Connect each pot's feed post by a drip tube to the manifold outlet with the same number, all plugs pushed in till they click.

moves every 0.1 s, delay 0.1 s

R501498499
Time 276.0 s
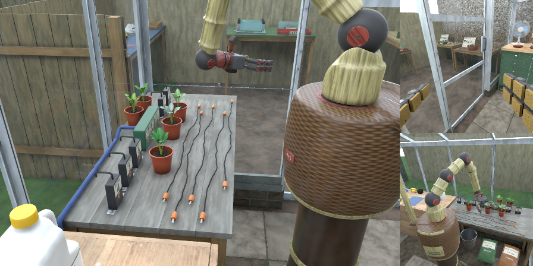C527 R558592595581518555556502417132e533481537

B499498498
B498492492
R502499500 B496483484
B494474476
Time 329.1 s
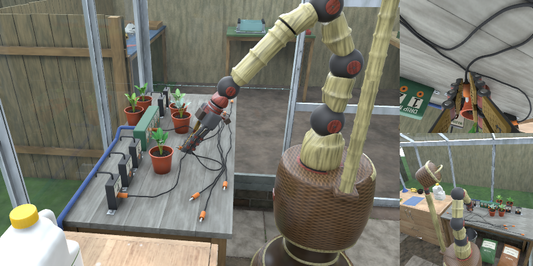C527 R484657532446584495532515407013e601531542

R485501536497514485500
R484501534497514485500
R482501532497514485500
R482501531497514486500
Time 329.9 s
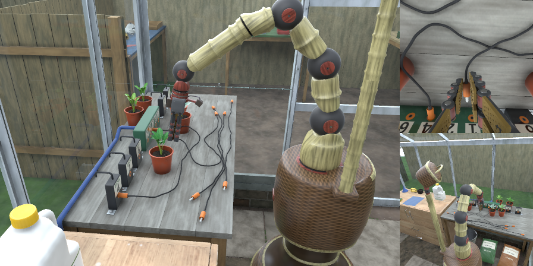C527 R468659559485599501496500400013e572538549

R479502519499504494500
R484501512500502498500
R492499506
R498498503
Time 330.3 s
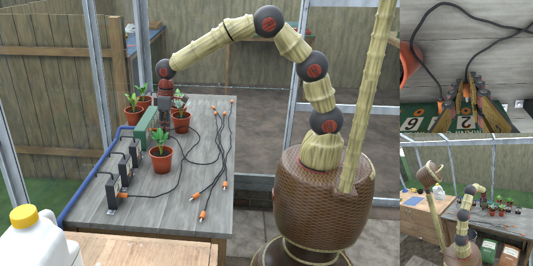C527 R460661566494600500491499400013e559546553

hold
hold
R496498501
R492497502501499500500
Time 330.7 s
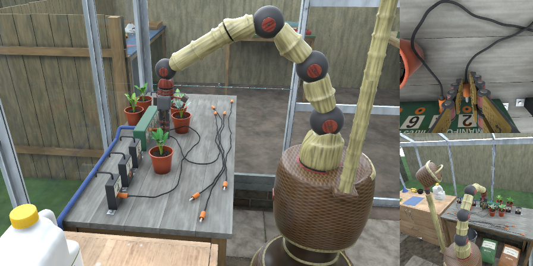C527 R459661566493600500491499400013e558546553

R492498503
R494499502
R495498501
R495498501
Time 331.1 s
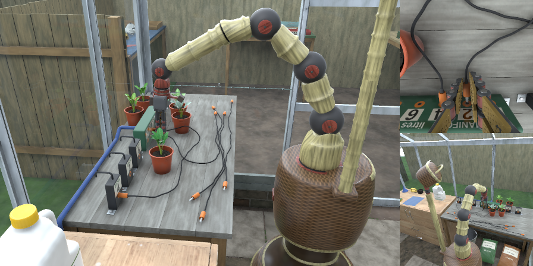C527 R456660567494600501492500400013e556548554

R494499501
R493498502
R494498501
hold
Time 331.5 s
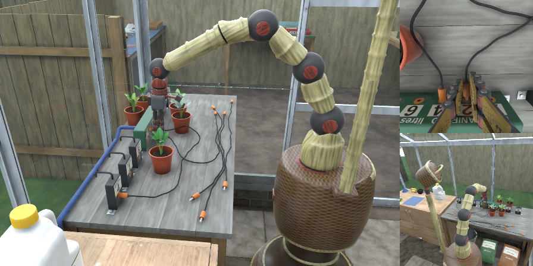C527 R454660567494600501492500400013e554549554

R496499501
hold
Re493500501
R495498501
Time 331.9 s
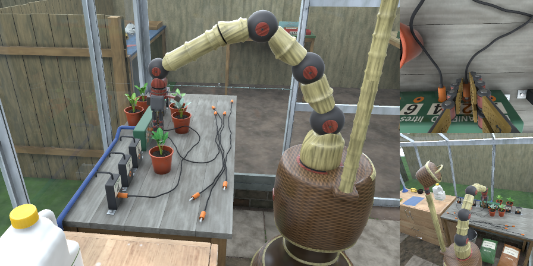C527 R453660567494600501492500400013e553550554

R491497501
R488497501
R485496502
R483496501
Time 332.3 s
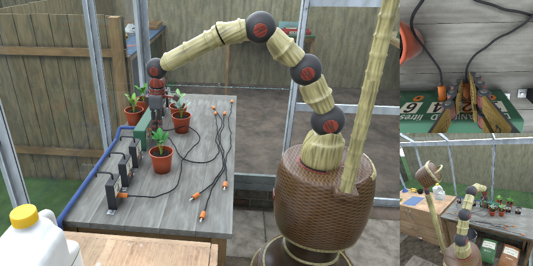C527 R452660567497600501492500400013e550552554

R483495501
R486495502
R488495503
R492496502
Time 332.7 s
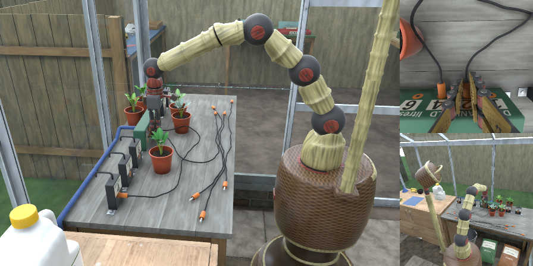C527 R451660567498600500492500400013e548553554

R497497501
R501498500
R503498500
R503498500
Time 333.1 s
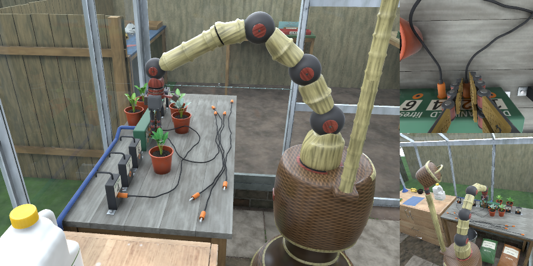C527 R451660567495600501492500400013e550551554

R503498500
hold
hold
R503498500500500500514
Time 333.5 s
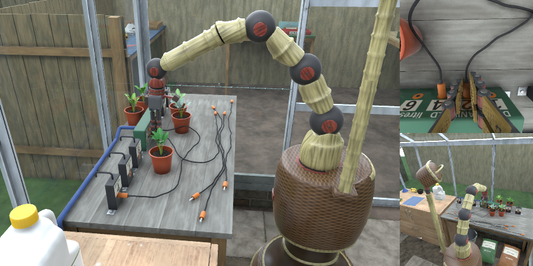C527 R451660567494600501492500400013e552550554

hold
hold
hold
hold
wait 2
